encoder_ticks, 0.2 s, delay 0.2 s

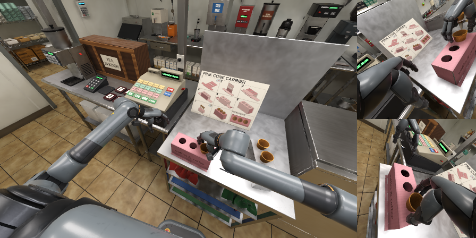R joints 41 52 -67 127 29 -61 48, 472 -12 998, 2 0 -100, 78 63 1, 64, tips 16 7 123, 27 87 125, 6 87 125, -13 41 66. L joints 4 48 -6 117 67 -64 -12, 533 248 1013, 3 -19 -98, -77 62 -14, 56, tips 17 3 123, 28 -95 125, 6 -44 75, -13 -41 66. Torso joints 774. Base. Camera 128 23 1530, 67 20 -72, 28 -96 0
2512,2638,1286,3499,2373,1348,2591,64,16,7,123,27,87,125,6,87,125,-13,41,66,2090,2591,1980,3380,2814,1320,1907,56,17,3,123,28,-95,125,6,-44,75,-13,-41,66,774,0,0,2048

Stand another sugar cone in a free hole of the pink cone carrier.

2522,2818,1394,3577,2594,1419,2442,65,16,6,123,27,87,125,6,88,125,-13,41,66,2090,2591,1979,3380,2813,1320,1909,56,17,3,123,28,-94,125,6,-44,74,-13,-41,66,774,0,0,2048
